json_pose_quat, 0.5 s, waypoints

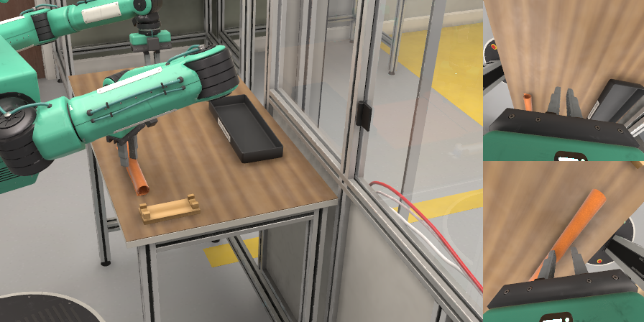R 389 -43 838, 2 0 -100, -86 -51 -1, 31. L 591 193 934, -6 -20 -98, 97 -26 0, 13. Base. Camera -251 -1500 1826, 48 70 -53, 83 -56 2
{"right": {"position": [0.389, -0.043, 0.838], "rotation": [0.004, -0.869, 0.496, -0.008], "gripper": 0.031}, "left": {"position": [0.591, 0.193, 0.934], "rotation": [0.063, 0.789, 0.606, -0.085], "gripper": 0.013}, "base": [0.000, 0.000, 0.000]}

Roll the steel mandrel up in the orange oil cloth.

{"right": {"position": [0.389, -0.044, 0.853], "rotation": [-0.001, -0.869, 0.495, -0.005]}, "left": {"position": [0.592, 0.194, 0.934], "rotation": [0.063, 0.789, 0.605, -0.084]}}
